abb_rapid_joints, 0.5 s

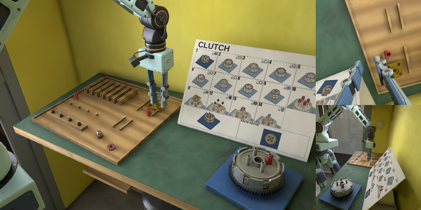R joints -15 44 -17 89 16 49 -13, 581 33 104, 0 0 -100, -9 100 0, 31. Torso joints 400. Base. Camera 8 -545 610, 59 60 -54, 69 -72 -6
MoveAbsJ [-15.0,44.4,-16.9,89.1,15.6,49.0,-12.9], vmax, fine, tool0;
g_MoveTo 31.2;
Set_torso [399.9];
Set_base [0.0,0.0,0.0];

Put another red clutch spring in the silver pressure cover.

MoveAbsJ [-20.2,48.5,-16.1,87.2,16.6,46.6,-11.7], vmax, fine, tool0;
Set_base [-0.1,0.1,0.0];
